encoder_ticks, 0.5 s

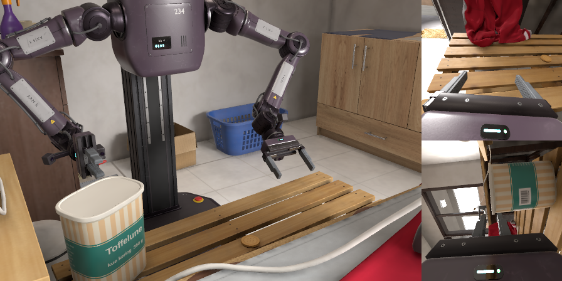R joints -8 77 -63 113 70 -4 -35, 443 -354 750, 100 4 0, 0 0 -100, 25. L joints 46 58 -109 105 42 -36 -114, 510 215 625, 88 -10 -47, -12 -99 -1, 110. Torso joints 563. Camera 1360 -563 1143, -81 47 -35, 50 86 -2
1956,2923,1331,3332,2848,2007,1654,25,2575,2710,804,3244,2529,1633,756,110,563

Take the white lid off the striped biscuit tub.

1989,2901,1352,3301,2796,1994,1668,25,2575,2709,804,3241,2529,1634,757,110,563
